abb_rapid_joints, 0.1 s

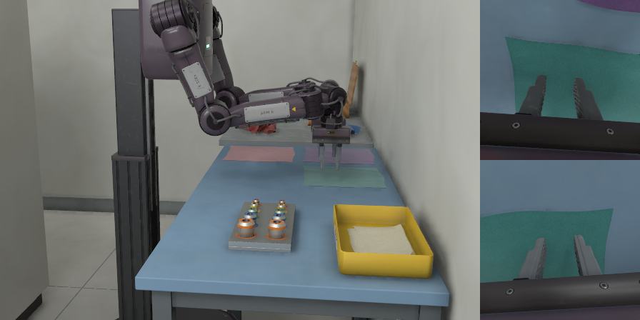R joints 18 -8 -12 82 -19 -102 -59, 520 -78 59, 0 0 -100, -100 -2 0, 34. L joints 17 -3 -20 85 18 -102 -86, 516 102 59, 0 -1 -100, 100 2 0, 34. Torso joints 845. Base. Camera 456 -1844 493, -12 97 -23, 99 12 0
T_ROB_R: MoveAbsJ [17.6,-7.7,-11.7,82.4,-18.9,-101.9,-59.1], vmax, fine, tool0;
T_ROB_R: g_MoveTo 34.5;
T_ROB_L: MoveAbsJ [16.7,-2.6,-19.9,85.3,17.6,-102.3,-86.0], vmax, fine, tool0;
T_ROB_L: g_MoveTo 34.1;
Set_torso [844.8];
Set_base [0.0,0.0,0.0];

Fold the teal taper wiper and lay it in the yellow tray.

T_ROB_R: MoveAbsJ [22.7,-7.2,-12.2,73.3,-18.5,-97.0,-59.2], vmax, fine, tool0;
T_ROB_L: MoveAbsJ [20.9,-4.3,-17.8,76.7,16.5,-98.1,-86.4], vmax, fine, tool0;
Set_base [0.0,-0.2,0.0];
